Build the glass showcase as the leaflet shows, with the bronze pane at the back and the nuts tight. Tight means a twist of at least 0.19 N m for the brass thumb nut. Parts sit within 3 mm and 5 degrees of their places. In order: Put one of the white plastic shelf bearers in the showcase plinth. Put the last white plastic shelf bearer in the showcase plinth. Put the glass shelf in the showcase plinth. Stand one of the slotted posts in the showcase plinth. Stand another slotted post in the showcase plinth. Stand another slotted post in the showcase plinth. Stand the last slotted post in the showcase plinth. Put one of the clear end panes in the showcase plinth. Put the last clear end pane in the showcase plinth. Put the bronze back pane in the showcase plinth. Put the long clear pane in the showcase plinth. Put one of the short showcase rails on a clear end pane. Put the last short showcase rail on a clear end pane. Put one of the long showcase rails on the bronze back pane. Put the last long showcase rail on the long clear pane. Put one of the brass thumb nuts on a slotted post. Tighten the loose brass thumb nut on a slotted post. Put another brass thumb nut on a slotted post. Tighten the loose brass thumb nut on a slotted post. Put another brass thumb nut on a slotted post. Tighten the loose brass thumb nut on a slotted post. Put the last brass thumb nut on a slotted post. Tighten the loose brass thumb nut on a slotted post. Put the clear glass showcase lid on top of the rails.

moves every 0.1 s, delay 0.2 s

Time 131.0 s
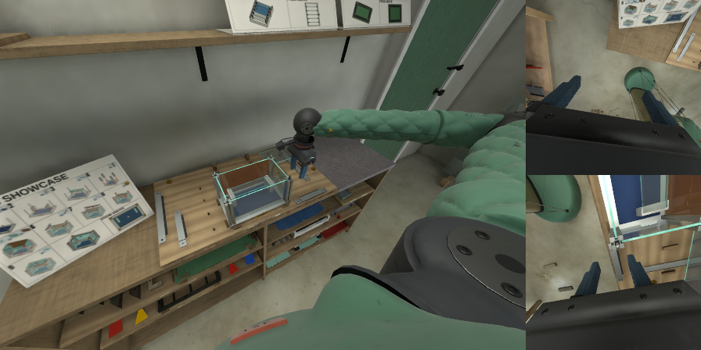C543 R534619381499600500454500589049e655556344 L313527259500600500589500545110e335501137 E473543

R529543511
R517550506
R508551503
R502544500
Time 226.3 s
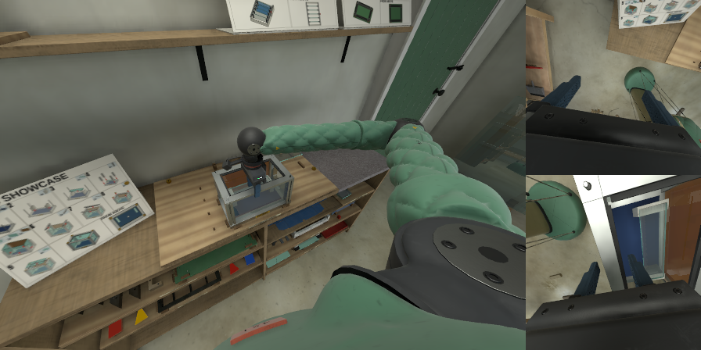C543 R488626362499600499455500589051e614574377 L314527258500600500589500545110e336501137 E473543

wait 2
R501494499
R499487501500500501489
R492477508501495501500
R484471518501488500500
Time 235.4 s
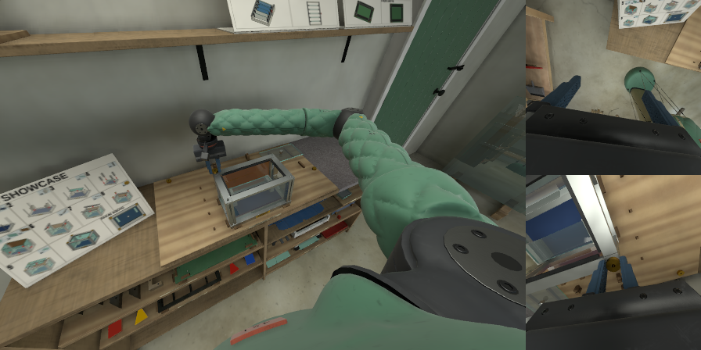C543 R448622384500600500403500476024e574572391 L314527258500600500589500545110e337501136 E473543

R501500499500555500500
R501500499500554501500
R501500499500555501500
R501500499500555500500
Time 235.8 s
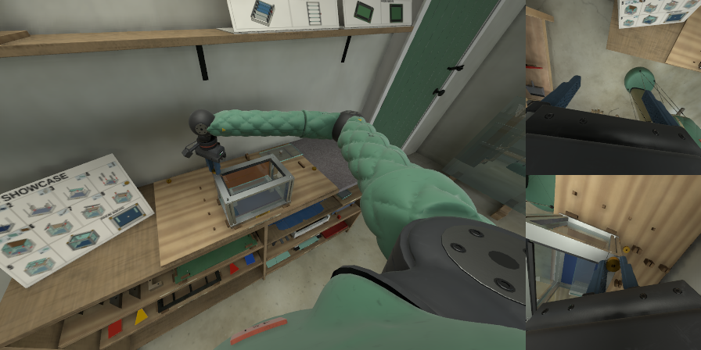C543 R448622384500600500417500556024e574575391 L314527258500600500589500545110e337501136 E473543

R501500499500555500500
R501500500500554500500
R501500500500554500500
R501500500500556501500e495508499
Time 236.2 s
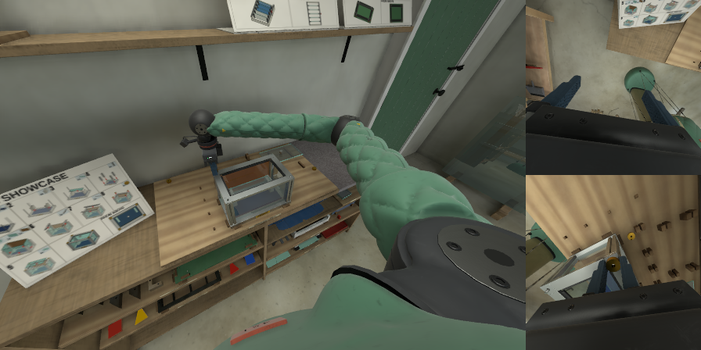C543 R448622384500600500486500599024e573579390 L314527258500600500589500545110e337501136 E473543

R501500500500554501500
R501500500500554500500
R501500500500555500500
R501500500500556500500
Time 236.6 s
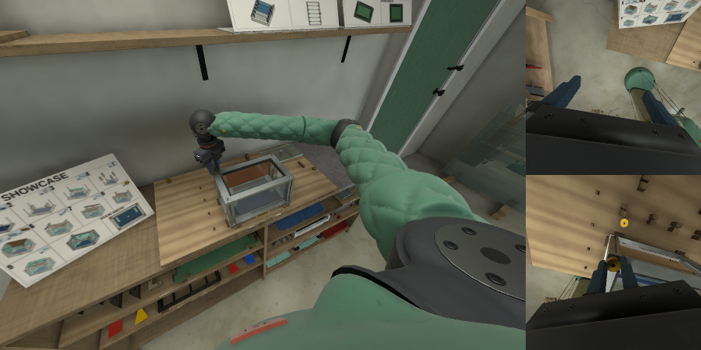C543 R448622385500600500563500577024e573582390 L314527258500600500589500545110e337500137 E473543

R501500501500555500500
R501500501500555500500
R502500501500554500500
R502500501500554500500
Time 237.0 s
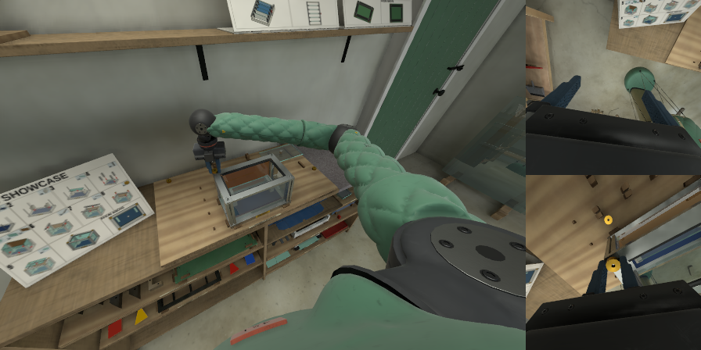C543 R448622385500600500600500504024e573587389 L314527258500600500589500545110e337500137 E473543

R502500501500554500500
R502500500500547500500
R502500500500531500514
R502500500500497500510e496497501
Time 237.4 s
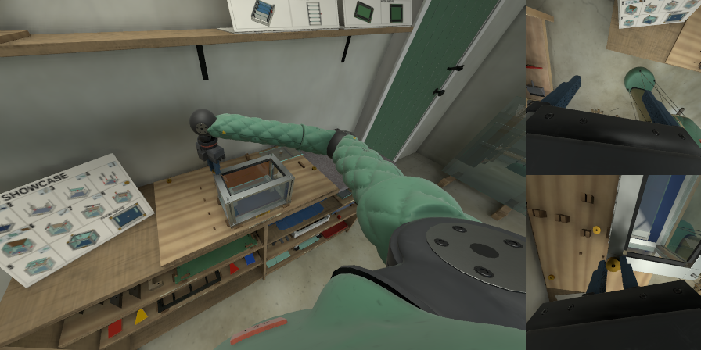C543 R448622385500600500571500430024e572592387 L314527258500600500589500545110e337500137 E473543

R502500500500464500500
R502499500500449500500
R502499499501448500500
R501497499501448500500
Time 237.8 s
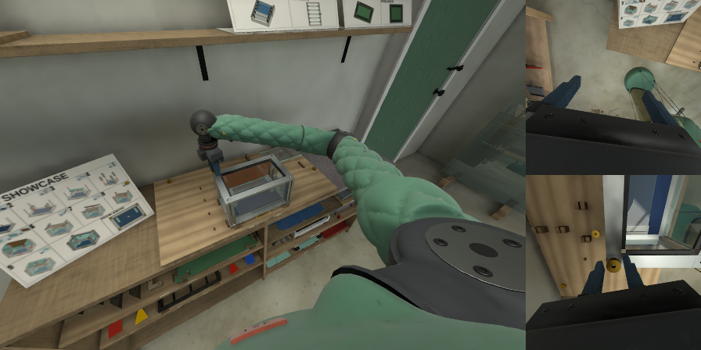C543 R448623385500600500572500430034e572591387 L314527258500600500589500545110e337501137 E473543

R501498499500448500500
R501498500500449500500
R501498500500448501500
R502499499500448501500
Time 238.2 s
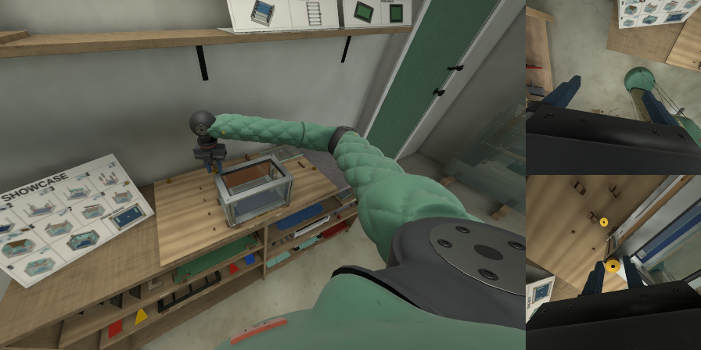C543 R448623384500600500600500502034e573587388 L314527258500600500589500545110e337501136 E473543

R502499499500448500500
R501498500500447500500
R501498500500447500500
R501498499500448500500e497490503
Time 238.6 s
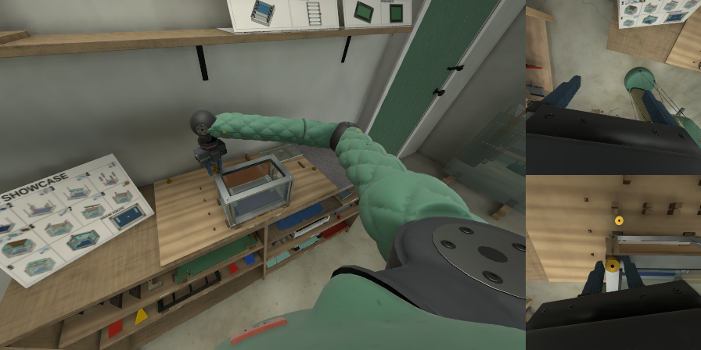C543 R448623384500600500568500573034e573583389 L314527258500600500589500545110e337501136 E473543

R501499499500448500500
R502498499500447501500
R502499499500448501500
R501498500500448500500
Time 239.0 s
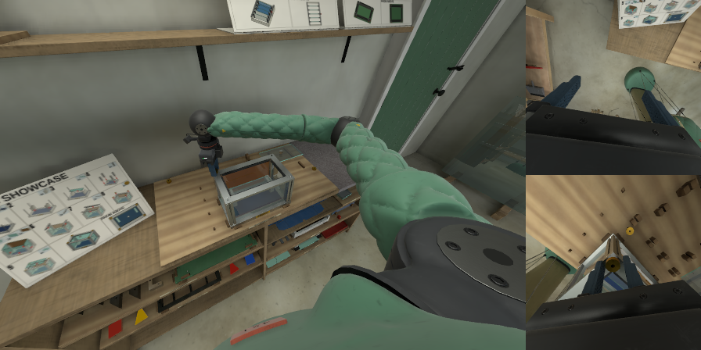C543 R448623385500600500495500600034e573579390 L314527258500600500589500545110e337501136 E473543

R501498500500447500500
R501499499500448500500
R502499499500448500500
R502498500500448500500
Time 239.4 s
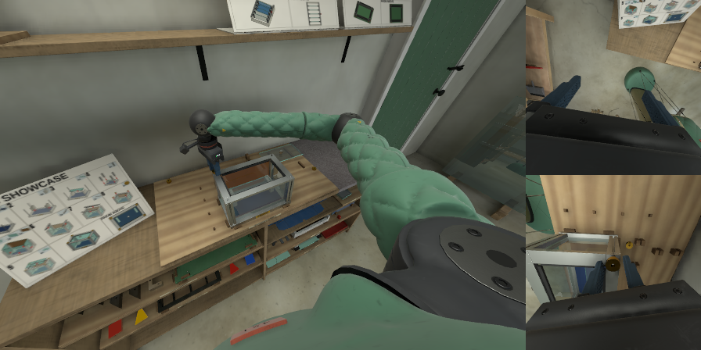C543 R448622385500600500424500565034e574576391 L314527258500600500589500545110e337501136 E473543

R502498500500448500500
R501499499500448500500e496493502
R501499499500447500500
R501498500500447500500
